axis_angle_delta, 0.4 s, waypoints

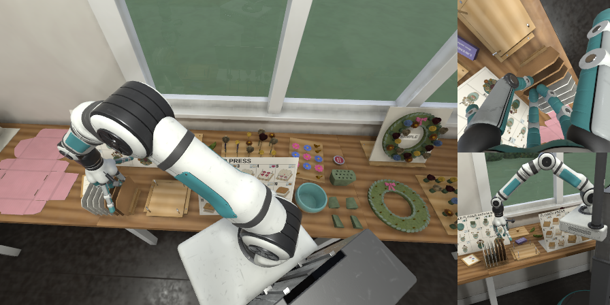R 550 354 212, 0 0 -100, 54 84 0, 11, tips 0 -14 147, 113 -37 129, 8 11 147, -8 11 147, -113 -37 129. Base. Camera 5 152 942, 49 -30 -82, -52 -86 0

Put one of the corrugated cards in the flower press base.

position: 0.0 0.1 -5.1; rotation: -0.64 0.77 0.02 0.2; gripper: 1.2; index: 0.0 0.0 0.0; middle: 0.0 0.0 0.0; ring: 0.0 0.0 0.0; little: 0.0 0.0 0.0
base: 0.0 0.0 0.0
